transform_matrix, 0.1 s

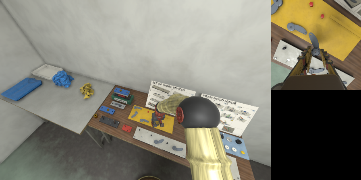R 471 348 84, 1 0 -100, 76 -65 1, 32. Base. Camera 41 245 975, 54 41 -73, 61 -79 0
matrix: 0.650 0.760 0.011 0.471 0.760 -0.650 0.004 0.348 0.010 0.005 -1.000 0.084; gripper: 0.032
base: 0.000 0.000 0.000

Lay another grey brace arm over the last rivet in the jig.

matrix: 0.867 0.498 0.003 0.438 0.498 -0.867 0.005 0.359 0.005 -0.003 -1.000 0.084; gripper: 0.001
